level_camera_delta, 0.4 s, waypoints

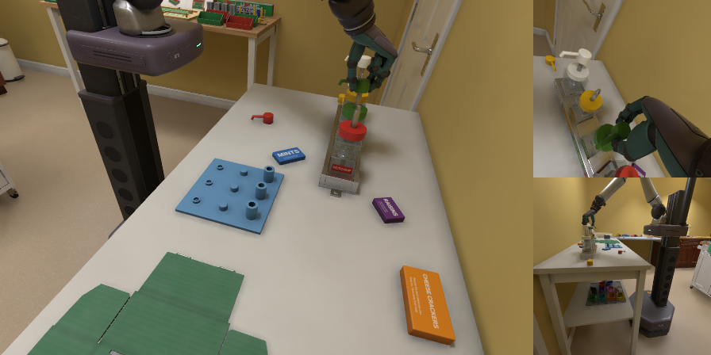R 233 235 640, 0 100 0, 95 0 30, 23, tips 16 27 124, 23 64 125, 7 66 124, -10 43 56, -22 42 51. Base. Camera 1289, 4 63 78, 100 -7 0

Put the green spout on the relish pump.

R500482498500500500507t500495500i500504500m500504501r500500500l501499501 B500500500
